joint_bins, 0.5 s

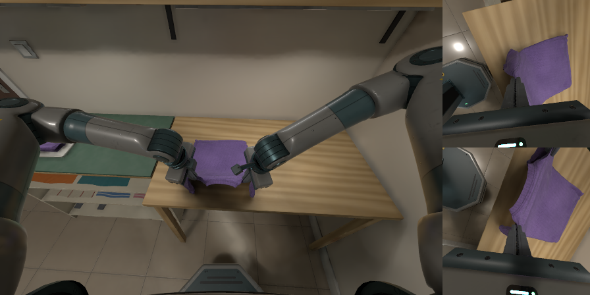R joints 101 28 -124 135 -124 63 13, 473 -98 130, 27 11 -96, 93 21 29, 3. L joints 85 37 -103 135 60 -78 -2, 479 111 140, 25 -11 -96, 94 -22 27, 3. Torso joints 770. Base. Head 0 48. Camera 135 1 693, 67 0 -75, 0 -100 0

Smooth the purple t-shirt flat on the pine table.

111 138 128 121 116 101 126 10 109 138 129 125 118 155 126 6 130 128 128 128 128 128
